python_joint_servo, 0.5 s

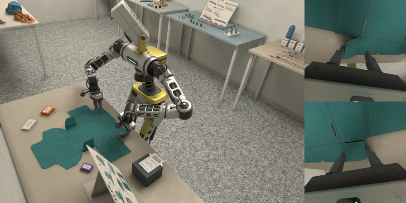R joints 38 37 -61 120 58 -89 68, 334 -82 22, 0 25 -97, 0 -97 -25, 61. L joints 50 72 -69 123 84 -68 47, 334 227 52, -1 -32 -95, 0 -95 32, 59. Torso joints 408. Base. Camera 925 1091 1030, -55 -59 -58, -76 64 7
right.servo_j([0.671, 0.654, -1.057, 2.091, 1.015, -1.556, 1.185])
right.gripper.move(0.061)
left.servo_j([0.880, 1.257, -1.212, 2.149, 1.459, -1.189, 0.822])
left.gripper.move(0.059)
torso.move(0.408)
base.move(0.000, 0.000, 0.000)

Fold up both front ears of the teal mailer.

right.servo_j([0.673, 0.651, -1.045, 2.102, 1.029, -1.549, 1.190])
right.gripper.move(0.060)
left.servo_j([0.917, 1.029, -1.277, 2.171, 1.316, -1.220, 1.062])
